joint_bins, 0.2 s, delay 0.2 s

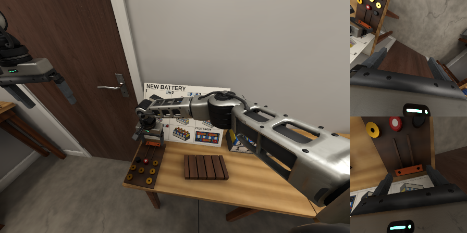R joints 77 -3 -104 55 -94 73 -99, 492 37 42, 0 -1 -100, 35 94 -1, 90. L joints 105 53 -90 83 -82 103 -149, 490 320 322, 0 0 -100, 0 100 0, 110. Torso joints 456. Base. Camera 122 -14 536, 73 -13 -67, -17 -98 0

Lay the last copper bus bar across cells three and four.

127 128 128 127 128 127 128 209 128 128 128 128 128 128 128 255 128 128 128 128
